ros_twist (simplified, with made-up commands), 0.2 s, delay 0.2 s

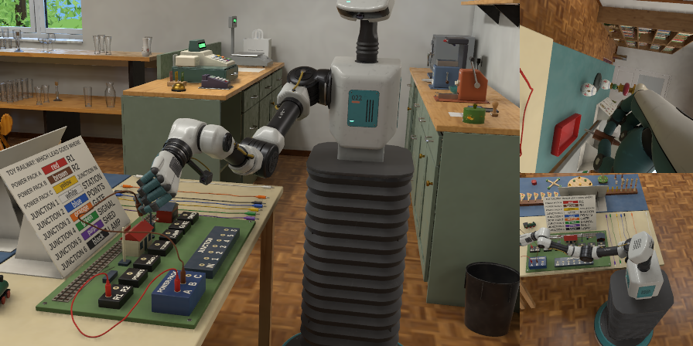R 755 -439 1003, 47 -67 -57, 81 59 -2, 1, tips 18 35 106, 19 55 108, 6 45 63, -10 43 55, -22 42 51. Base. Camera 1890 30 1416, -95 -18 -26, -19 98 2

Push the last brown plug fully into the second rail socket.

twist: {linear: {x: -0.054, y: -0.099, z: -0.176}, angular: {x: -0.13, y: -0.08, z: -0.05}}
gripper: {position: 0.000}
thumb: {thumb_x: 0.005, thumb_y: 0.005, thumb_z: -0.010}
index: {index_x: 0.006, index_y: -0.010, index_z: -0.010}
middle: {middle_x: 0.000, middle_y: 0.000, middle_z: 0.000}
ring: {ring_x: 0.000, ring_y: 0.000, ring_z: 0.000}
little: {little_x: 0.000, little_y: 0.000, little_z: 0.000}
cmd_vel: {linear: {x: 0.000, y: 0.000}, angular: {z: 0.00}}
